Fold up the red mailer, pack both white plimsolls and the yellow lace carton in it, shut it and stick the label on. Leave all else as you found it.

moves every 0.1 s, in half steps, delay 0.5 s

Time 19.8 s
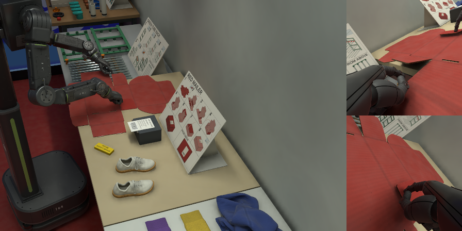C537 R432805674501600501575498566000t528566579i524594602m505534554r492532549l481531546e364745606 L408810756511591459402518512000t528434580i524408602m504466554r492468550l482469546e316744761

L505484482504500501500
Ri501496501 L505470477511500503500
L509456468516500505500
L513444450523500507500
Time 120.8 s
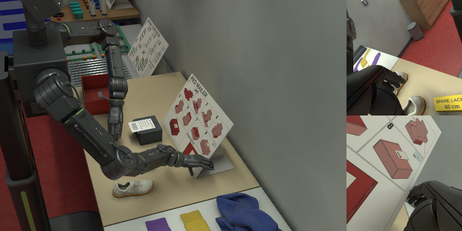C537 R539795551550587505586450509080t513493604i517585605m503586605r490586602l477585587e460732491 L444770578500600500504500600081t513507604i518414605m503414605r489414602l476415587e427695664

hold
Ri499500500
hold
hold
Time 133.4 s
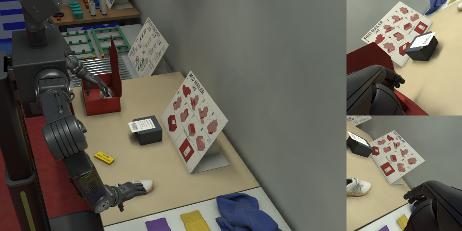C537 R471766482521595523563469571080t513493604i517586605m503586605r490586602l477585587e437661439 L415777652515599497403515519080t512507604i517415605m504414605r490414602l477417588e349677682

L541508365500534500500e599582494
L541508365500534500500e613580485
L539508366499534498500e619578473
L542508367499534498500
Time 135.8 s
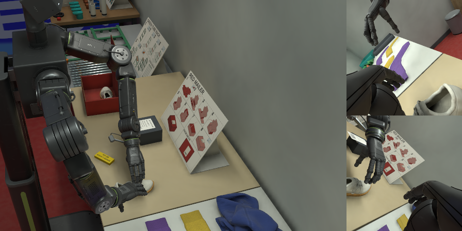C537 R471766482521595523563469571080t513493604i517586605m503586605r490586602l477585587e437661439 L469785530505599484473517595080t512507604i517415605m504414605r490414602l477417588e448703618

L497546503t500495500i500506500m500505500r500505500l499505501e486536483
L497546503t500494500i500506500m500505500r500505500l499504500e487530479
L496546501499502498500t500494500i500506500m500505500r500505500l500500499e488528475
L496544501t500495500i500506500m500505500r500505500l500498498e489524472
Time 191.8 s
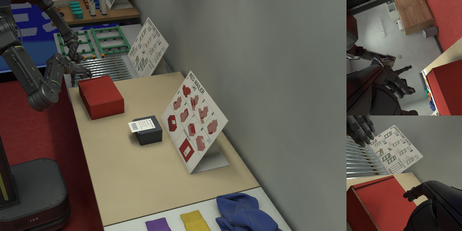C537 R391769678513598512572483567081t512489603i520587605m505590606r492534556l482533550e374730580 L382768728579535449545523586030t513482604i518439605m503439605r490439602l477437591e316697780

R589506390518516469500t500505500m500499500
R587506391518516469500t500515500i500495500m500496500r500500498l501500498
R587506391518516469500t500501500i500499500m500499500r500501500l501500500
R586506389519518469500t500497500e483478478
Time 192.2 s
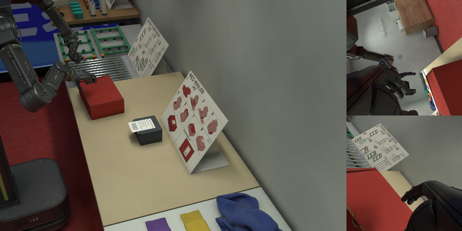C537 R405770662528594520573465558063t513502604i519576606m505578605r492534556l482533550e370719565 L382768727579535449546522586030t513482604i518439605m503439605r490439602l477437591e316697780

R587506391519518469500r500500501e488490489
R587504391519518469500e492502496
R588506393519518469500e493516504
R588506393519518469500t500499500
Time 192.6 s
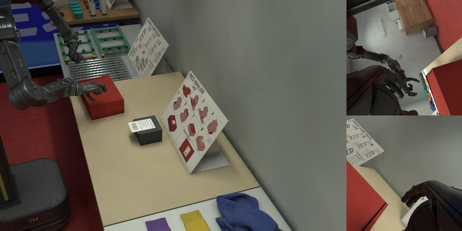C537 R420770644545585526571448548051t513510605i519574605m505574605r492534555l482533550e366711558 L382768727579535449545523586030t513482604i518439605m503439605r490439602l477437591e316697780

R583504398519518469500
R555502430514512479500
R525500467
hold
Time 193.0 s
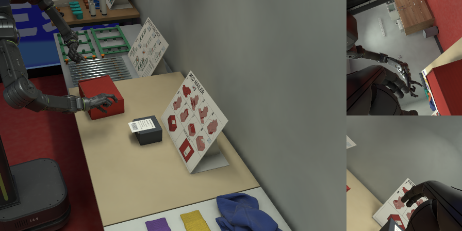C537 R438771622565570530562429532057t512505605i519575605m505574605r492534556l482533550e364708555 L382768727579535449545522586030t513482604i518439605m503439605r490439602l477437591e316697780

hold
hold
hold
R503536503499502498500t500502500i500497500m500497500
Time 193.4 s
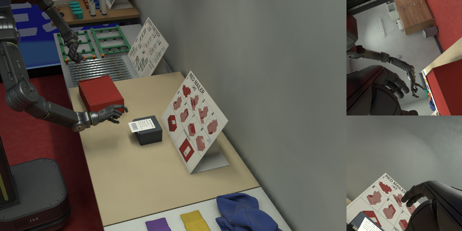C537 R450772608576558530554419521058t512504605i519575605m505574605r492534556l482533550e363713557 L382768727579536449545522586030t513482604i518439605m503439605r490439602l477437591e316697780

R507572508499504498500t500504500i500495500m500495500
R512588511t500504500i500495500m500495500
R519580513t500504500i500495500m500495500
R528558514t500504500i500495500m500495500
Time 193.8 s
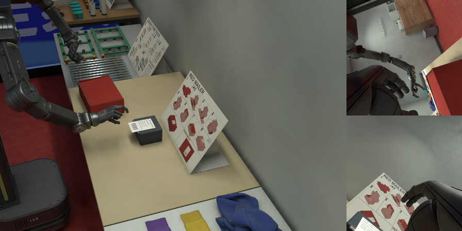C537 R450772608576558530554418521058t512504605i519575605m505574605r492534556l482533550e363713557 L382768727579535449545522586030t513482604i518439605m503439605r490439602l477437591e316697780

R535538516t500504500i500495500m500495500
R537518518501500502500t500504500i500495500m500495500e539510542
R534506514t500504500i500495500m500495500e555488533
R523498507t500504500i500495500m500495500e546480519
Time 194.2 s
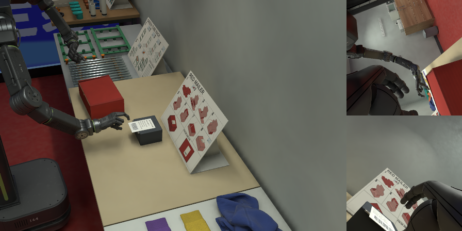C537 R452784609577557529553418520050t513507605i519570605m505570605r492534556l482533550e363722564 L382768727579536449545522586030t513482604i518439605m503439605r490439602l477437591e316697780

Rt500504500i500495500m500495500
Rt500505500i500495500m500495500
R497498499t500505500i500495500m500495500
Rt500505500i500495500m500495500
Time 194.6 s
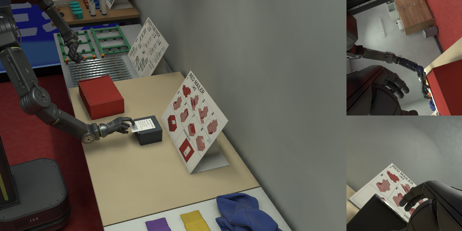C537 R458791612577557529554418520039t513512605i519564605m505564605r492534556l482533550e368729574 L382768727579535449545522586030t513482604i518439605m503439605r490439602l477437591e316697780

Rt500505500i500495500m500495500
Rt500505500i500495500m500495500
Rt500505500i500495500m500495500
Rt500505500i500495500m500495500
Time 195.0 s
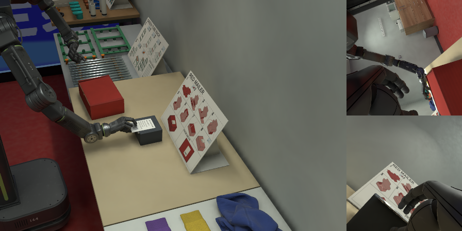C537 R461791613577557529554418520028t513517605i519558605m505558605r492534556l482533550e373727576 L382768727579535449545522586030t513482604i518439605m503439605r490439602l477437591e316697780

Rt500506500i500495500m500495500
Rt500506500m500500499
Rt500506500i500500499
Rt500506499m500501499
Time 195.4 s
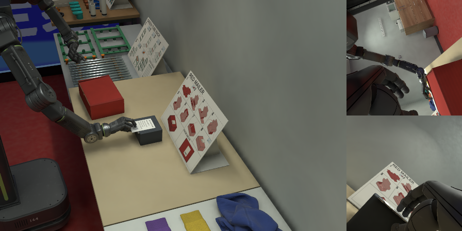C537 R461791613576558529554418520015t513523605i519551605m505551605r492534556l482533550e373727576 L382768727579535449545522586030t513482604i518439605m503439605r490439602l477437591e316697780

R498498501t500506499i500500499
R498486501t500505500
R498472501i500501500
R500456500t500501499i500499500m500499500
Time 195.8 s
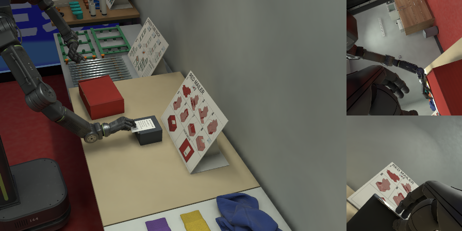C537 R461790613577557529554418520007t513530605i520549606m505550605r492534556l482533550e373727576 L382768727579535449545522586030t513482604i518439605m503439605r490439602l477437591e316697780

R498442501t501507497i499495499m500495499r500500498l500500498
R497428499t501511495i499492498m500493498
R497420499t500499501i500497500m500497500r500500501l499500500
R498414501t500499500i500501500m500501500r500500501l500500501
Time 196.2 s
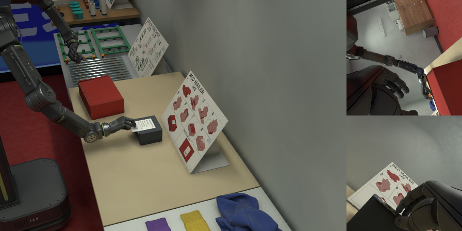C537 R461789613577557529554418520002t513535605i520550605m505550605r492534556l482533550e373725574 L382768727579535449546522586030t513482604i518439605m503439605r490439602l477437591e316697780

R496418501t500504498i499498499m500498499r500500499l500500499
R498440501t501508497i499496499m500497499
Rt501508497m500496498r500500497l501500498
R498492501t501508497i499495498m499496498l501501498
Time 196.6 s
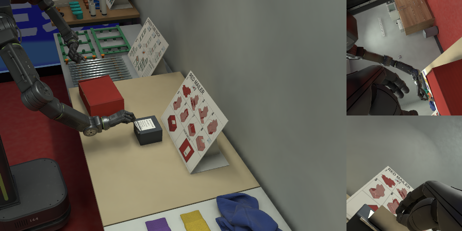C537 R461777613577558529554418520000t513539603i520546605m505546604r492534554l482533549e373717566 L382768727579535449545522586030t513482604i518439605m503439605r490439602l477437591e316697780

Rt500497502i500497500m500497501r500500502l500500502
Ri501496500
Rm500497501
Rt500503499i500498499m500499499
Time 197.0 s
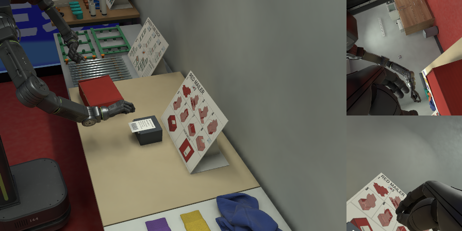C537 R461766613576558529554418520000t513540603i519546605m506546604r492534554l482533548e373710561 L382768727579535449545522586030t513482604i518439605m503439605r490439602l477437591e316697780

Rt500506498i499498499m500498498r500501498l500500499
R496498499m500498499r500500498l501500498
Rr500500498
Ri499497499r500500498l501500498
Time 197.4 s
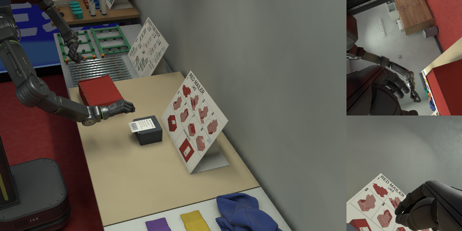C537 R461766613576558529554418520000t513536605i520545606m506544606r492533555l482533550e373709561 L382768727579535449545522586030t513482604i518439605m503439605r490439602l477437591e316697780

hold
Rr500501498l500501499
Rl500501499
R489504497t500502499i499499499m500500499
R469518489t500492501i501507501m500508500r500500502l500500501
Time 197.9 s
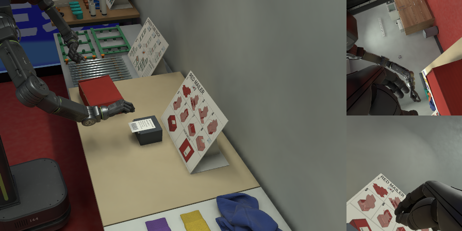C537 R461766613577557529554418520000t513538604i520544605m506544606r492534553l483533548e372709561 L382768727579535449545522586030t513482604i518439605m503439605r490439602l477437591e316697780

R455534483t500481501i501515501m500516500r500500502
R447550479t500478500i501516500m500518500l500500502
R455562483i499513499r500500502
R470570491l500500501
R491570499l500500501
R508566506r500500501
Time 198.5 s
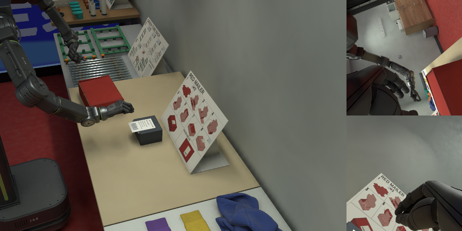C537 R458768612577557529554418520000t513535604i520548606m506548605r492534552l482534547e371710560 L382768727579535449545522586030t513482604i518439605m503439605r490439602l477437591e316697780

R522556510
R531540513r500499501l500499501
R534524514
R531512513
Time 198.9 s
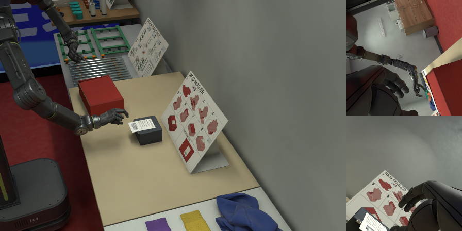C537 R451780609577557529554418520035t513516604i520563605m506563605r492534554l482534549e369717563 L382768727579535449545522586030t513482604i518439605m503439605r490439602l477437591e316697780

R525504511
R519498509e517502520
R513498507e515500514
R507498502
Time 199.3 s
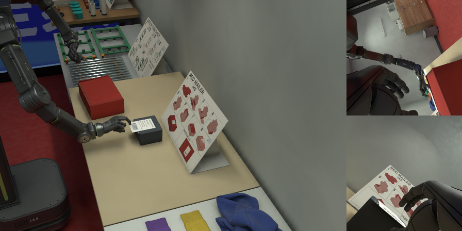C537 R455789611577557529554418520036t513515604i520563605m506564605r492534555l482533550e371725572 L382768727579536449545522586030t513482604i518439605m503439605r490439602l477437591e316697780

hold
hold
hold
Rt500505500i500496500m500495500
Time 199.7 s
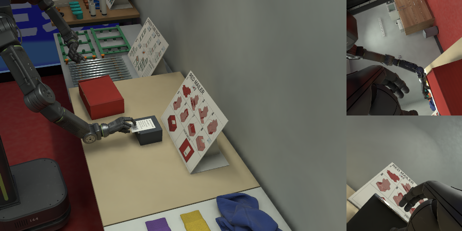C537 R460791612577557529554418520036t513515604i520563605m506564605r492534555l482533550e373727575 L382768727579535449545522586030t513482604i518439605m503439605r490439602l477437591e316697780

hold
Ri500496500m500495500
Rt500504500i500496500m500495500
Ri500496500m500495500
Rt500503500i500496500m500495500
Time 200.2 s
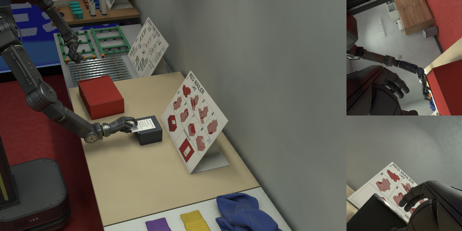C537 R461791613577557529554418520035t513516604i520563605m506563605r492534555l482533550e374726576 L382768727579535449545522586030t513482604i518439605m503439605r490439602l477437591e316697780

Rt500503500i500496500m500495500
Rt500504500i500496500m500495500
Ri500496500m500495500
Rt500504500i500496500m500495500
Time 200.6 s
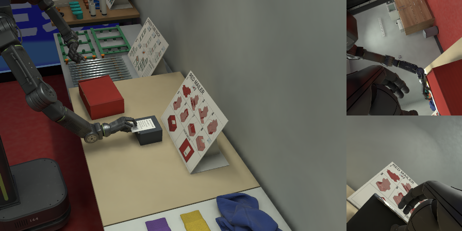C537 R461791613577557529554418520023t513521604i520557605m506556605r492534555l482533550e374726576 L382768727579535449545522586030t513482604i518439605m503439605r490439602l477437591e316697780

Rt499504500i500496500m500497500
Rt499504500i500496500m500500499
Rt500504500i500495500
Rt500504500i500495500
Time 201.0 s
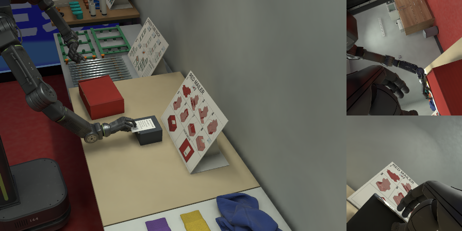C537 R461791613577557529554418520014t513525604i520553605m506550605r492534555l482533550e374726576 L382768727579535449545522586030t513482604i518439605m503439605r490439602l477437591e316697780

Rt500504500i500501500
Rt500504500i500501499
Rt500505500
R498498501t500501500i500498500
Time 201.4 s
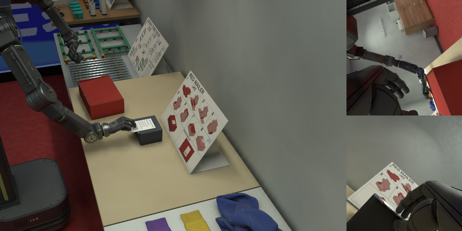C537 R461790613577557529554418520007t512529604i520549606m506550605r492534555l482533550e374726576 L382768727579535449545522586030t513482604i518439605m503439605r490439602l477437591e316697780

Rt500504498i499495499m499497499r500500499
Rt501509496i498492498m499495498r500500498l501500498
Rt501512495i498491497m499494498r500500497
hold
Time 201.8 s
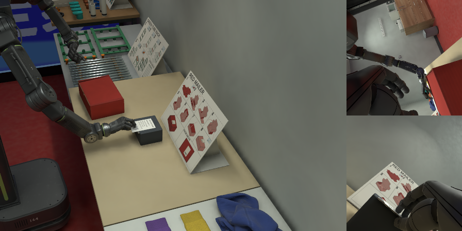C537 R461791613577557529554418520005t513533605i520550605m506550605r492534555l482533550e374726576 L382768727579535449545522586030t513482604i518439605m503439605r490439602l477437591e316697780

Rt502508497m500494497r500500498l501500498
Rr500500498
R497502499498500501500r500500498l500500498
Rt501507497r500500498l500500498
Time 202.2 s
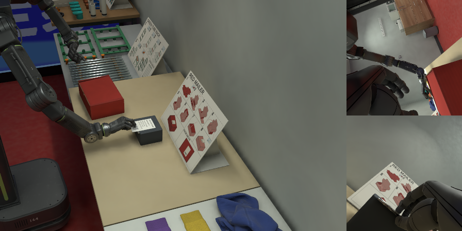C537 R461790613577557529554418520000t512536603i520548606m505549605r492534554l482533549e374726576 L382768727579535449545522586030t513482604i518439605m503439605r490439602l477437591e316697780

Rr500500498
hold
Rr500501498l500501498
hold
R497498499
